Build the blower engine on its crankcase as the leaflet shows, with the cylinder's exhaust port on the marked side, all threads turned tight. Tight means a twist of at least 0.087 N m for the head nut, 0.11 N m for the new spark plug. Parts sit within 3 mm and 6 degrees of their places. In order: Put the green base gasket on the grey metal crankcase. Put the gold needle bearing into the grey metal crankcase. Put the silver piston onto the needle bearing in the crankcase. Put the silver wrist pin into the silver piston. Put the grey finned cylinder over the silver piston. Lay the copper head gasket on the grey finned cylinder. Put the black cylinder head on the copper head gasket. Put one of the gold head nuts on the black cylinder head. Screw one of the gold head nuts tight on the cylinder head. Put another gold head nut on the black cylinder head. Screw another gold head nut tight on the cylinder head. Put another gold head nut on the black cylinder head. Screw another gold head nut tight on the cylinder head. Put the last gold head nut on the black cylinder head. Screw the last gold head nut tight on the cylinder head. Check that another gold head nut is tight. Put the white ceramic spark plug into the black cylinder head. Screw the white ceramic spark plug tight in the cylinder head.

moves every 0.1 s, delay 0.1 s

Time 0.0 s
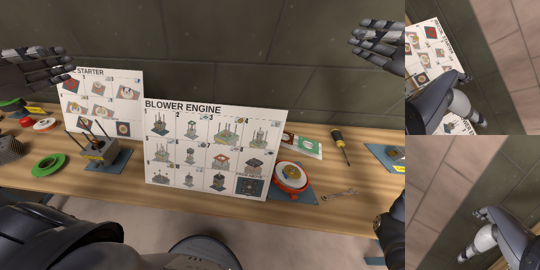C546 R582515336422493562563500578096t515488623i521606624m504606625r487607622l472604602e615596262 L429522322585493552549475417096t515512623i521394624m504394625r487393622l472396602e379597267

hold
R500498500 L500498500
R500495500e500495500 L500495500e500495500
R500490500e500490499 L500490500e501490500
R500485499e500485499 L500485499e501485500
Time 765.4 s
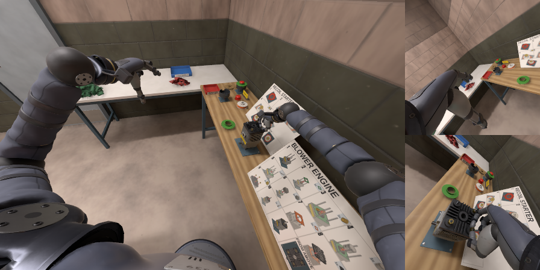C546 R583633388500600500499500600000t516535607i521555608m507545569r490542562l478541556e601579286 L453560365517588544469547417096t515513623i524394624m506394626r490460566l478461560e382579293

Rt502500499i499500499
Rt501499499i499503499
Rt501498499i499505500
Rt499498499i500504500
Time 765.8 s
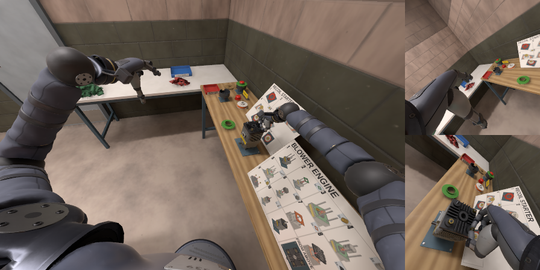C546 R583633388500600500499500600002t519534607i519556608m507545569r490542562l478541556e601579286 L453560365517588544469547417096t515513623i524394624m506394626r490460566l478461560e382579294

R500500500t496499500i505502500
Rt492501500i508499500
Rt491502500i509497500
Rt494503500i505496500
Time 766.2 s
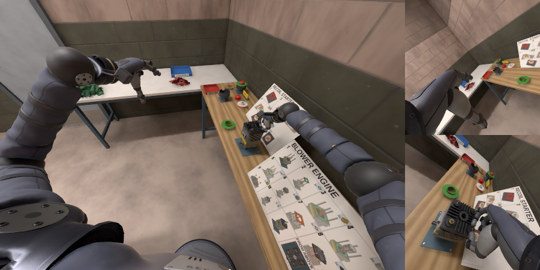C546 R583633388500600500499500600005t515532607i523560608m507545569r490542562l478541556e601579286 L453560365517588544469547417096t515513623i524394624m506394626r490460566l478461560e382579293

Rt499505499i500494498
Rt503507499i496492498
Rt505508498i495492497
Rt505505499
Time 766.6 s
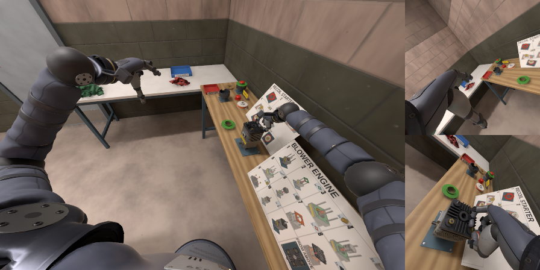C546 R583633388500600500499500600000t510536606i526553607m507545569r490542562l478541556e601579286 L453560365517588544469547417096t515513623i524394624m506394626r490460566l478461560e382579294

Ri497496498
Rt506504497i497496497
Ri496496497
Rt506505497
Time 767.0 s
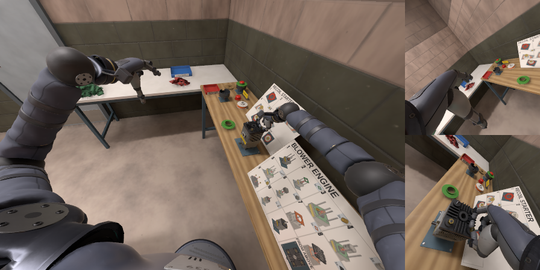C546 R583633388500600500499500600000t512536607i525554608m507545569r490542562l478541556e601579286 L453560365517588544469547417096t515513623i524394624m506394626r490460566l478461560e382579294

Rt506505497i497495497
Ri497496497
Rt505506497
hold
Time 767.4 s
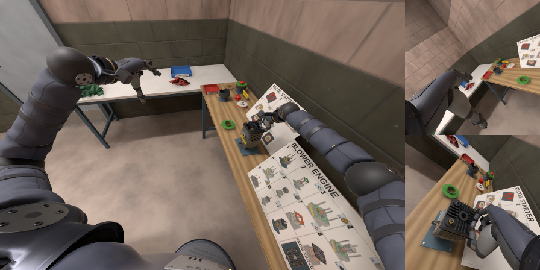C546 R584633388500600500499500600000t516535607i521555608m507545569r490542562l478541556e601579286 L453560365517588544469547417096t515513623i524394624m506394626r490460566l478461560e382579293

Rt502499500i500502500
Rt502498500i500505500
Rt501497500
Rt497499499i502503500
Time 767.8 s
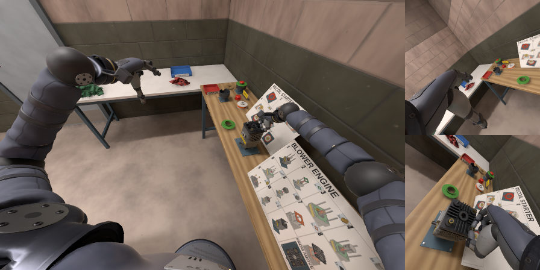C546 R583633388500600500499500600003t519534607i519557608m507545569r490542562l478541556e601579286 L453560365517588544469547417096t515513623i524394624m506394626r490460566l478461560e382579294

Rt492500500i506500500
Rt490501500i509497500
Rt492502500i507496500
Rt497504499i502495499
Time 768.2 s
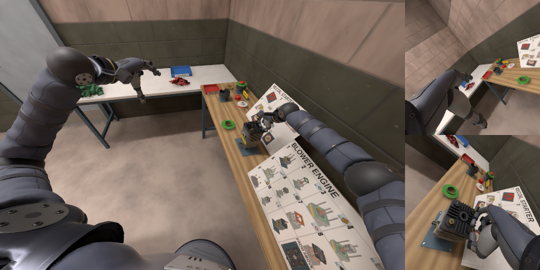C546 R583633388500600500499500600004t513533607i524559608m507545569r490542562l478541556e601579286 L453560365517588544469547417096t515513623i524394624m506394626r490460566l478461560e382579293

Rt502506499i497494498
Rt505508498i495492497
Rt506506499
Ri497495498
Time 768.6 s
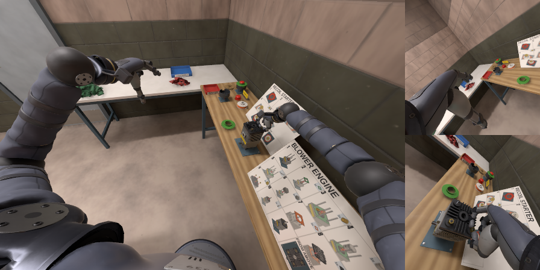C546 R583633388500600500499500600000t510537606i525554607m507545569r490542562l478541556e601579286 L453560365517588544469547417096t515513623i524394624m506394626r490460566l478461560e382579293

Rt505504498
Rt505505497
Rt506505497i497496497
Rt506505497i496496497
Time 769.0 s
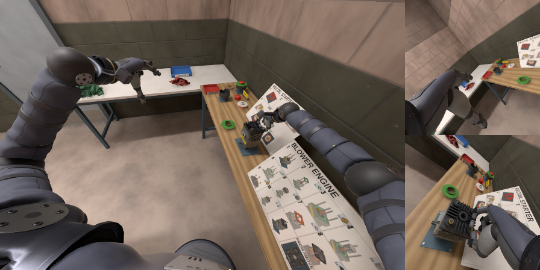C546 R584633388500600500499500600000t513536607i525554608m507545569r490542562l478541556e601579286 L453560365517588544469547417096t515513623i524394624m506394626r490460566l478461560e382579294

Rt506505497
Rt505506497i497495497
Rt504506497
Rt502499499i499501499
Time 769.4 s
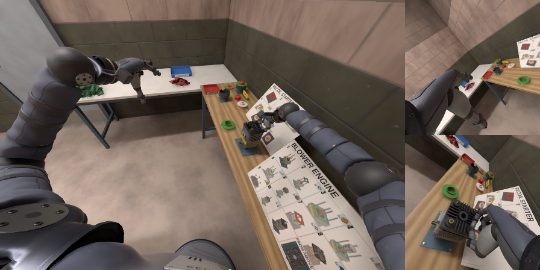C546 R584633388500600500499500600000t517535607i520556608m507545569r490542562l478541556e601579286 L453560365517588544469547417096t515513623i524394624m506394626r490460566l478461560e382579293

Rt501498499i499504499
Rt501497499i499505499
Rt499498500i501503500
Rt495500500i505501500
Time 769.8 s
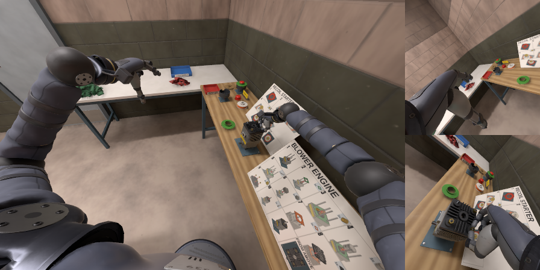C546 R583633388500600500499500600004t519533606i518559607m507545569r490542562l478541556e601579286 L453560365517588544469547417096t515513623i524394624m506394626r490460566l478461560e382579293

Rt491501500i508498500
Rt490502500i508497500
Rt494503500i504496500
Rt500505499i500494499
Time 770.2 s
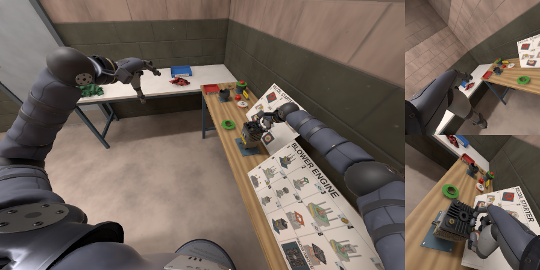C546 R583633388500600500499500600004t511533606i526559607m507545569r490542562l478541556e601579286 L453560365517588544469547417096t515513623i524394624m506394626r490460566l478461560e382579293

Rt505508499i496492498
Rt505508499i495492498
Rt505505499i496495498
Rt505504498
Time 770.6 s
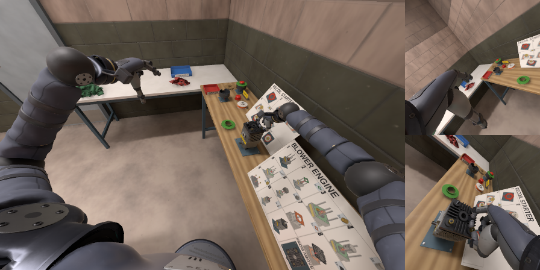C546 R583633388500600500499500600000t511537607i526553607m507545569r490542562l478541556e601579286 L453560365517588544469547417096t515513623i524394624m506394626r490460566l478461560e382579294

Rt506504497i497496497
Rt506505497
Rt506505497i497496497
Rt505506497
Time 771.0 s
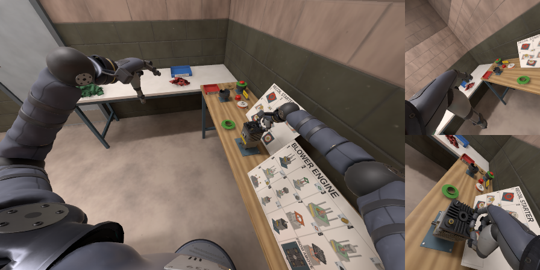C546 R583633388500600500499500600000t514535607i523554608m507545569r490542562l478541556e601579286 L453560365517588544469547417096t515513623i524394624m506394626r490460566l478461560e382579293

Rt505506497i497495497
hold
Rt504506497
Rt501499499i499502499
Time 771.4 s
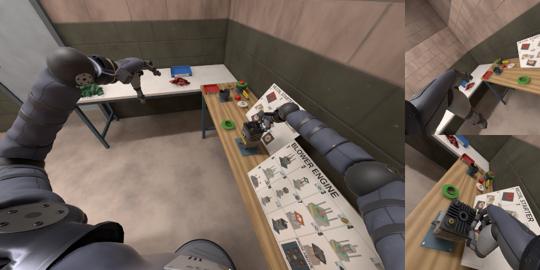C546 R584633388500600500499500600000t518535607i519556608m507545569r490542562l478541556e601579286 L453560365517588544469547417096t515513623i524394624m506394626r490460566l478461560e382579293

Rt501497499i499505499
Rt500497499i500505499
Rt497499500i504503500
Rt492501500i507499500
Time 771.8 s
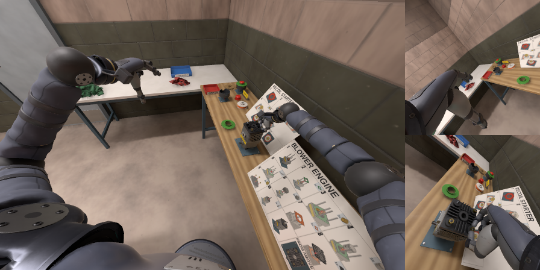C546 R583633388500600500499500600005t519533606i518559607m507545569r490542562l478541556e601579286 L453560365517588544469547417096t515513623i524394624m506394626r490460566l478461560e382579294

Rt490502500i509497500
Rt493502500i506496500
Rt498504500i501495500
Rt503506499i497493499
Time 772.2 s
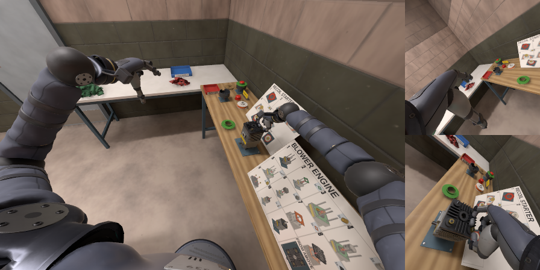C546 R583633388500600500499500600003t510534606i527558607m507545569r490542562l478541556e601579286 L453560365517588544469547417096t515513623i524394624m506394626r490460566l478461560e382579293

Rt505508498i495492497
Rt505506499i496494498
Rt505505499i497496498
hold
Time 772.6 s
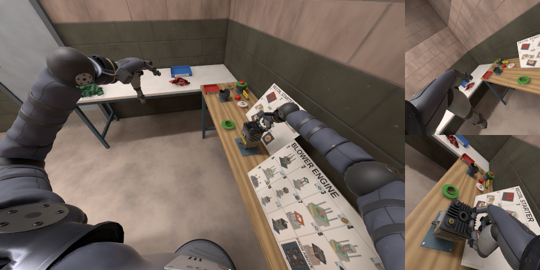C546 R583633388500600500499500600000t511537607i525553608m507545569r490542562l478541556e601579286 L453560365517588544469547417096t515513623i524394624m506394626r490460566l478461560e382579293

Rt506505497i497496497
Ri496496497
Rt506505497
Rt506505497i497495497
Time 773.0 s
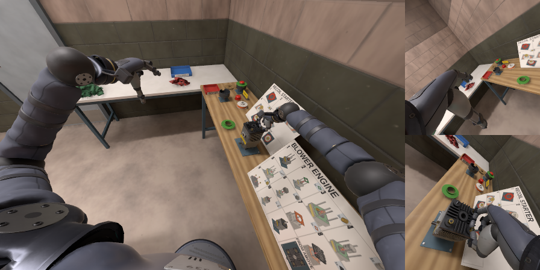C546 R583633388500600500499500600000t514536607i523555608m507545569r490542562l478541556e601579286 L453560365517588544469547417096t515513623i524394624m506394626r490460566l478461560e382579294

hold
hold
Rt502499499i499501499
Rt502498499i499504499
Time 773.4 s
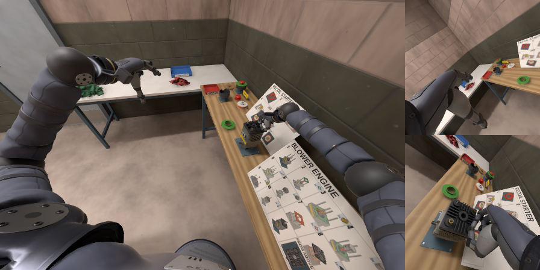C546 R584633388500600500499500600000t518535607i520555608m507545569r490542562l478541556e601579286 L453560365517588544469547417096t515513623i524394624m506394626r490460566l478461560e382579293

Rt501498499i499505499
Rt498499499i502504500
Rt493500500i505501500
Rt490501500i508498500
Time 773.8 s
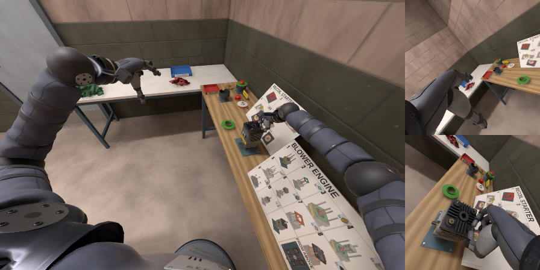C546 R583633388500600500499500600005t519533606i519560607m507545569r490542562l478541556e601579286 L453560365517588544469547417096t515513623i524394624m506394626r490460566l478461560e382579293

Rt491502500i507496500
Rt496503500i504495500
Rt501505499i499494499
Rt505508499i496492498
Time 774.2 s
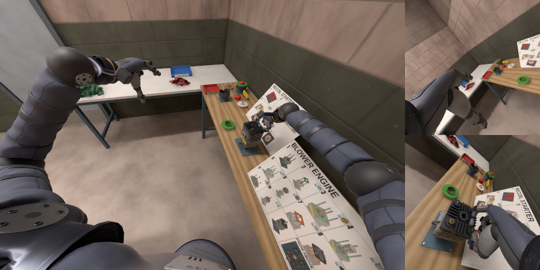C546 R583633388500600500499500600002t509534606i528557608m507545569r490542562l478541556e601579286 L453560365517588544469547417096t515513623i524394624m506394626r490460566l478461560e382579293

Rt506506499i496493498
hold
Rt505505498i496496497
Rt505505497
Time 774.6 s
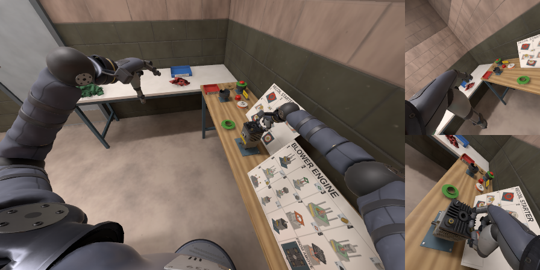C546 R584633388500600500499500600000t512537607i526553608m507545569r490542562l478541556e601579286 L453560365517588544469547417096t515513623i524394624m506394626r490460566l478461560e382579294

Rt506505497i496496497
Ri497496497
Rt506505497i497495497
Ri497495497
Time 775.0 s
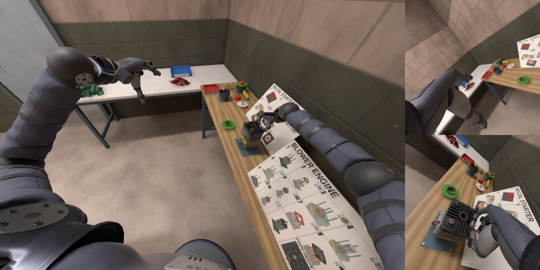C546 R583633388500600500499500600000t515535607i523555608m507545569r490542562l478541556e601579286 L453560365517588544469547417096t515513623i524394624m506394626r490460566l478461560e382579294

Rt504506497
Rt502500499i498500499
Rt501499499i499503499
Rt501498499i499505499
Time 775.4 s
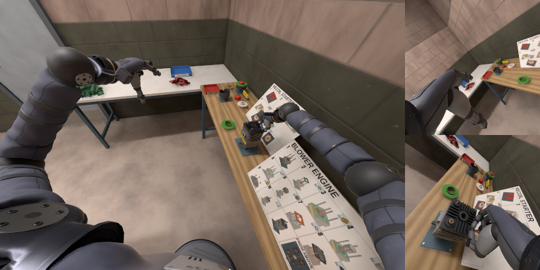C546 R584633388500600500499500600001t518535607i519556608m507545569r490542562l478541556e601579286 L453560365517588544469547417096t515513623i524394624m506394626r490460566l478461560e382579293

Rt500498499i501504499
R500500500t496499500i505502500
Rt492501500i508499500
Rt490502500i508497500
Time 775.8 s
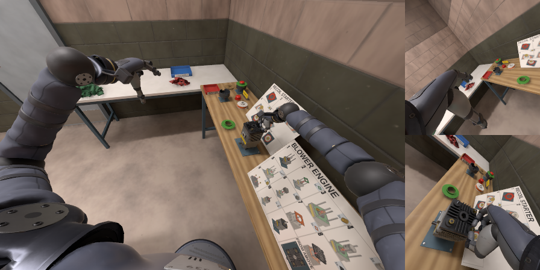C546 R583633388500600500499500600006t518532606i520560607m507545569r490542562l478541556e601579286 L453560365517588544469547417096t515513623i524394624m506394626r490460566l478461560e382579293

Rt493503500i504496500
Rt499505499i500494499
Rt504507499i497492499
Rt506508498i496492498
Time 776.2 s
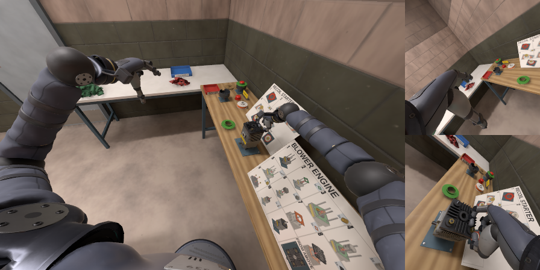C546 R583633388500600500499500600000t509535606i527556607m507545569r490542562l478541556e601579286 L453560365517588544469547417096t515513623i524394624m506394626r490460566l478461560e382579293

Rt505505499
Rt505504498i496496497
Rt505504498
Rt506504497i496496497
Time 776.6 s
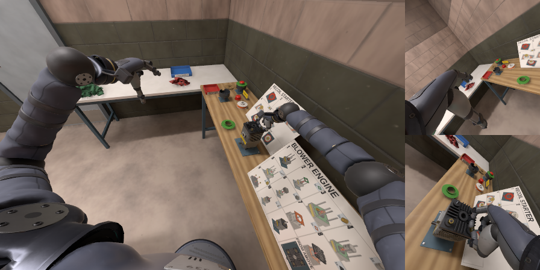C546 R584633388500600500499500600000t511537607i525553608m507545569r490542562l478541556e601579286 L453560365517588544469547417096t515513623i524394624m506394626r490460566l478461560e382579294

Rt506505497i497496497
Rt506505497i497495497
Rt505506497i497495497
Rt505506497
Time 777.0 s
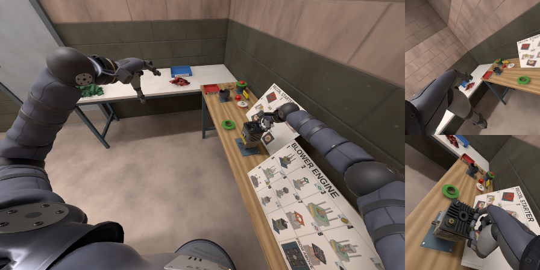C546 R583633388500600500499500600000t516535607i522555608m507545569r490542562l478541556e601579286 L453560365517588544469547417096t515513623i524394624m506394626r490460566l478461560e382579293

hold
Rt501499499i499502499
Rt501498499i500505499
Rt500497499
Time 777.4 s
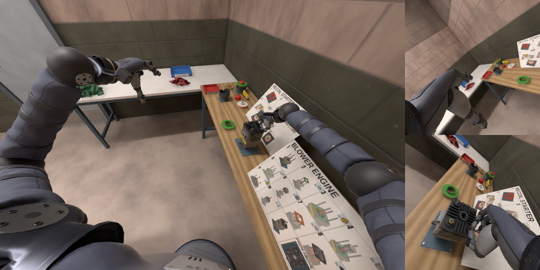C546 R584633388500600500499500600001t519535607i519556608m507545569r490542562l478541556e601579286 L453560365517588544469547417096t515513623i524394624m506394626r490460566l478461560e382579293

Rt497499500i503503500
Rt493500500i507500500
Rt490502500i508497500
Rt492502500i506496500
